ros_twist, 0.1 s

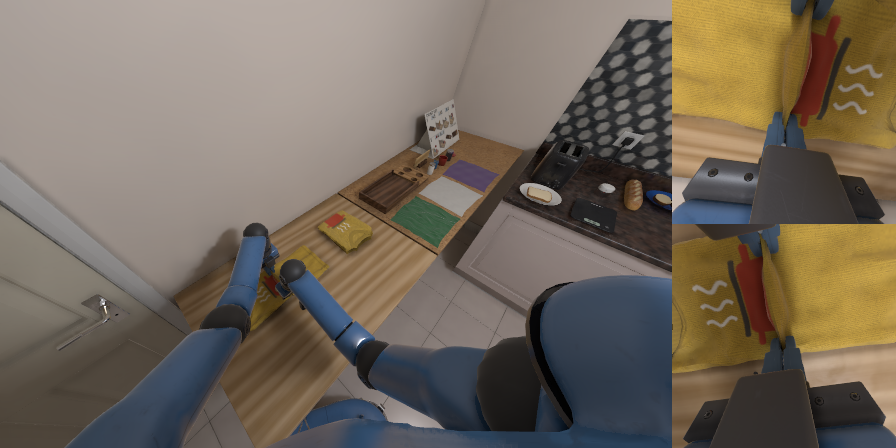R 543 46 36, 27 16 -95, 51 -86 0, 7. L 653 111 37, 0 0 -100, -51 86 1, 7. Base. Camera 109 -20 819, 67 -18 -72, -26 -97 0

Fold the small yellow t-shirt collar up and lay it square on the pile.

right_twist: {linear: {x: 0.001, y: 0.000, z: 0.075}, angular: {x: 0.00, y: 0.00, z: 0.00}}
right_gripper: {position: 0.008}
left_twist: {linear: {x: -0.004, y: 0.001, z: 0.074}, angular: {x: 0.00, y: 0.00, z: 0.00}}
left_gripper: {position: 0.004}
cmd_vel: {linear: {x: 0.000, y: 0.000}, angular: {z: 0.00}}
